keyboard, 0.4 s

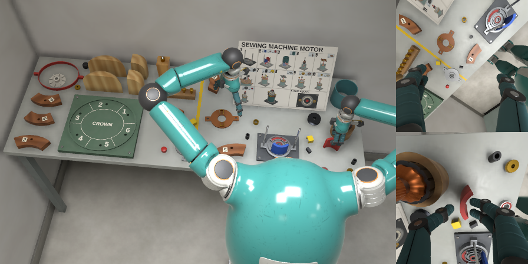R 558 1590 956, 0 100 0, -8 0 -100, 28, tips 0 -24 146, 12 22 146, -12 22 147. L 103 1362 992, 0 100 1, 53 1 -85, 126, tips 0 75 145, 12 -74 147, -12 -74 147. Base. Camera 1668, -1 85 53, 100 1 0

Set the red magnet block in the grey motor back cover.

R> f26 x1
